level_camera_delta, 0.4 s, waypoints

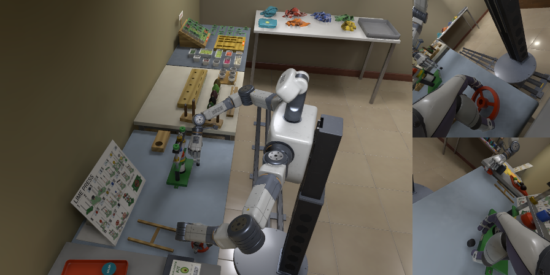R -24 1270 1434, 0 100 0, -15 0 -99, 46, tips 15 16 124, 24 78 125, 6 77 125, -10 40 66, -21 39 60. L 0 1287 876, 0 100 0, -49 0 -87, 78, tips 15 -1 125, 23 -94 126, 7 -94 125, -10 -41 57, -22 -41 52. Base. Camera 2088, 1 62 79, 100 -2 0

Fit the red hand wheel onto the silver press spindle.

R500500500500500500501t500500500m500500500r500500499l500500500 L494411526503494499485t500480500i499508501m500512499r499498498l500499499 B500500500
